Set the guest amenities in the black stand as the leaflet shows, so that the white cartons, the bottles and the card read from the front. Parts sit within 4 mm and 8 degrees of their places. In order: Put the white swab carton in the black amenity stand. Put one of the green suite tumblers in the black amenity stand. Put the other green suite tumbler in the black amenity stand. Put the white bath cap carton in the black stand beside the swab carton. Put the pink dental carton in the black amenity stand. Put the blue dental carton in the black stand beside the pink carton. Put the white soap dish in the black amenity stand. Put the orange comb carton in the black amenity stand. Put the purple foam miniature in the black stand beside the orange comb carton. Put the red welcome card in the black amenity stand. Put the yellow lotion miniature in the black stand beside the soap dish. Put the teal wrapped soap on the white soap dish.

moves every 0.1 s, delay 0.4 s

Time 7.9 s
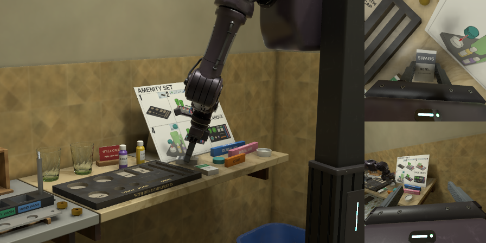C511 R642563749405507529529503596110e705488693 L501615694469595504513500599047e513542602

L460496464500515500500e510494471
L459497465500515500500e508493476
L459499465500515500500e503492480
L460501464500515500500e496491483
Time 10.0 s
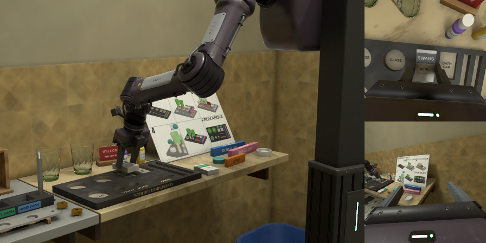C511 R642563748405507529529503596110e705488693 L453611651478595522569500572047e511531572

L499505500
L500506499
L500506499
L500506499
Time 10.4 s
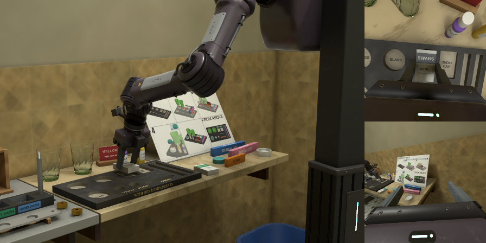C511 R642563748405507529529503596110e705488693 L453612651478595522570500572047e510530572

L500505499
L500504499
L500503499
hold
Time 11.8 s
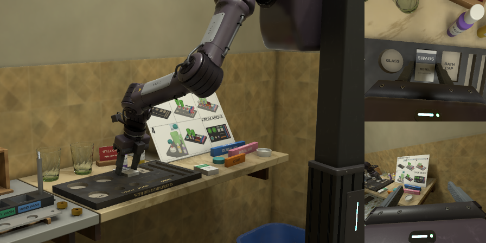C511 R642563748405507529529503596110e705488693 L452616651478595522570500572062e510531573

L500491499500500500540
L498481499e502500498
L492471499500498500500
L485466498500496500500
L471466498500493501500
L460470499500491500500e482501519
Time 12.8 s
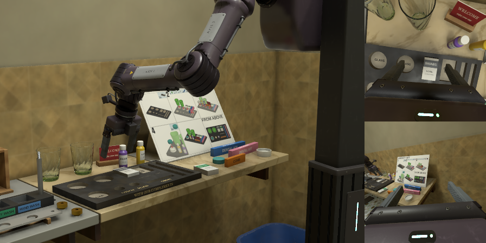C511 R642563748405507529529503596110e705488693 L441598651475595519562500578102e505530577

L448490497501488502500e474489524
L448492497501488502500e475487525
L450493498501488502500
L454495498501489502500
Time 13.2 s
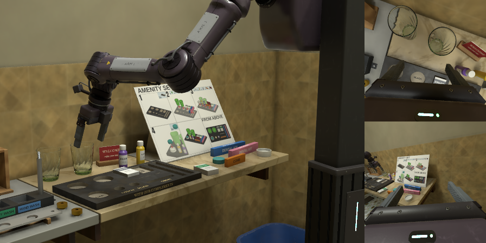C511 R642563748405507529529503596110e705488693 L415591650471594515545500589102e494528587

L464501498500492502500
L474504499500494502500
L487503499
L497500499
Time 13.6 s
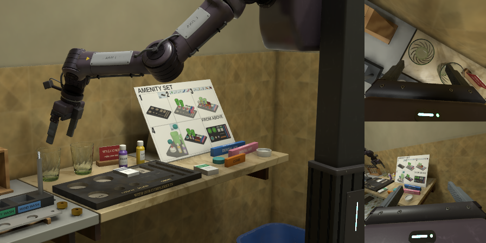C511 R642563748405507529529503596110e705488693 L393589649467594510529500596102e483521598

hold
hold
hold
hold
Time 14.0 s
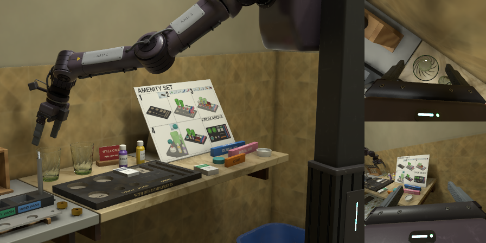C511 R642563748405507529529503596110e705488693 L388590649465593509525500597102e480518603

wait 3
L504506500500500500490
L505514501
L504520501
L502522500
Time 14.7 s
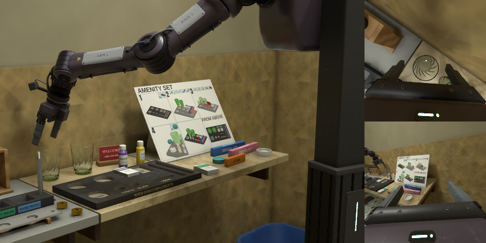C511 R642563748405507529529503596110e705488693 L388590649465593509526500597102e480518603

L501522500
L501520499
L501514499
L501510499
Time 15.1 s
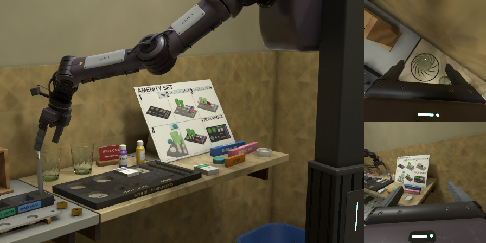C511 R642563748405507529529503596110e705488693 L390598650465593509526500597092e481520605

L501504499
hold
hold
hold
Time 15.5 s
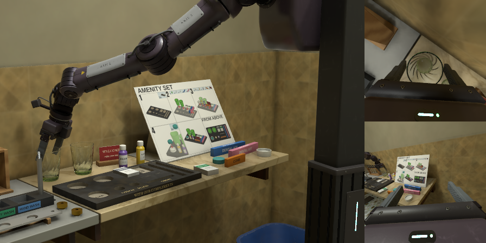C511 R642563748405507529529503596110e705488693 L390605650465593509526500597092e481520609

hold
hold
hold
L501499499501500500460
L501499499501500500460
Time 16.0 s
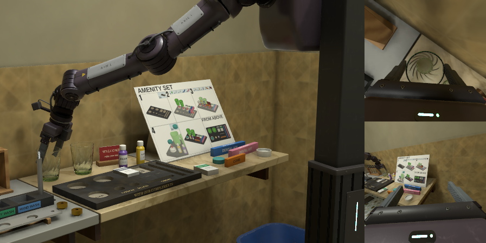C511 R642563748405507529529503596110e705488693 L390606650465593509526500597092e481520609

L500499499500500500460
hold
L501499499
L502499499500500500460
L501499499500500500490
L501499499500500500490
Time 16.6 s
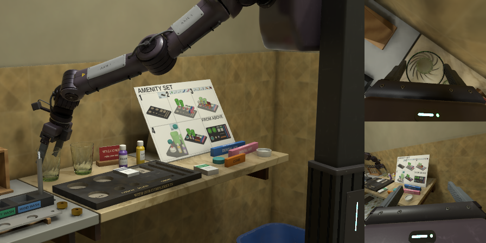C511 R642563748405507529529503596110e705488693 L389606650465593509526500597084e481519609

L501499499500500501490
hold
L501499499500500500500
hold
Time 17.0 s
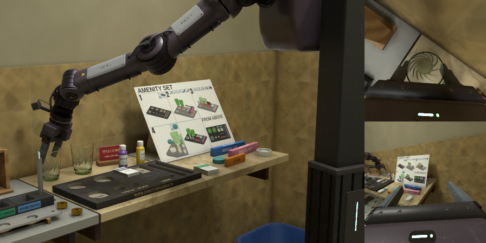C511 R642563748405507529529503596110e705488693 L390606650465593509525500597076e481520608

hold
hold
hold
L501492498
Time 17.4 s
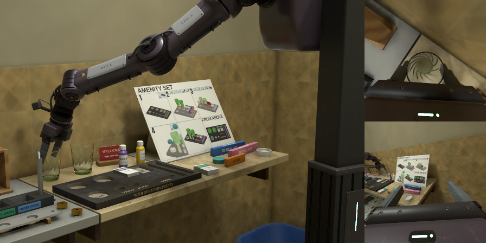C511 R642563748405507529529503596110e705488693 L390606650465593509525500597076e481520608

L504485496e504504489
L510481488500498500500e510508477
L520482479500496500500
L527484470501495500500
L532488464501494500500
L535492461500494500500e529510460
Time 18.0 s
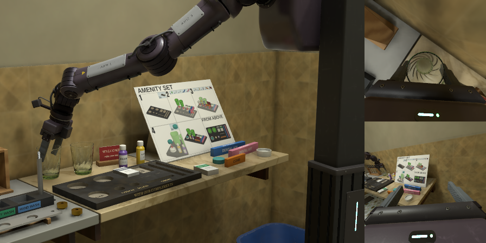C511 R642563748405507529529503596110e705488693 L391602649465593509525500597076e483522602

L536494462500494500500e532509465
L533497465500494500500e530506470
L528500469500494500500
L521505477500496500500
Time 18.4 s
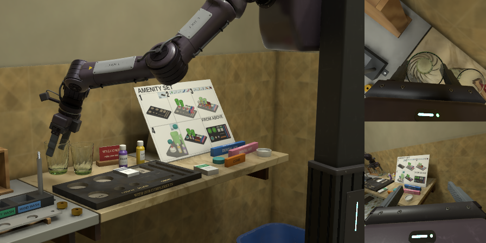C511 R642563748405507529529503596110e705488693 L403596635464593507517500598076e494526584

L513508485500497500500
L507505493
hold
hold
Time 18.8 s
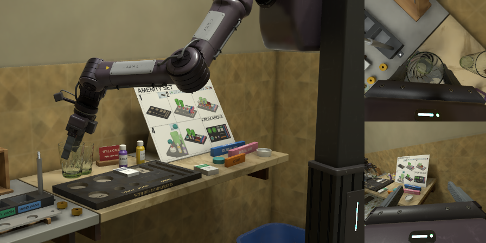C511 R642563748405507529529503596110e705488693 L416596621463593504509500600076e506528572

hold
L500502499500500499500
L500505499
L500507499
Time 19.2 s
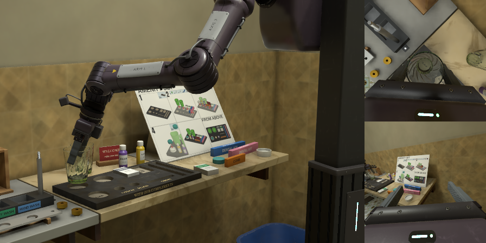C511 R642563748405507529529503596110e705488693 L419598619463593503507500600076e507528571

L500508499
L500508498
L501506499
L501504500
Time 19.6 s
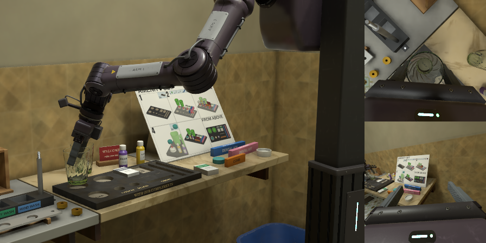C511 R642563748405507529529503596110e705488693 L418600619464593503507500600076e507528571

L501503499
L500502499
hold
hold
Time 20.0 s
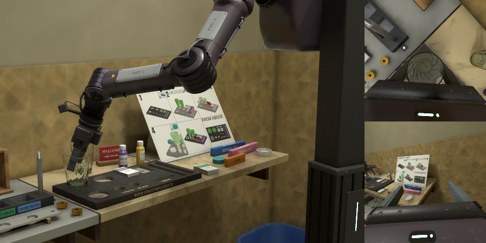C511 R642563748405507529529503596110e705488693 L418603619464593503507500600076e506528571

hold
hold
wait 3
L500500499500500500516
hold
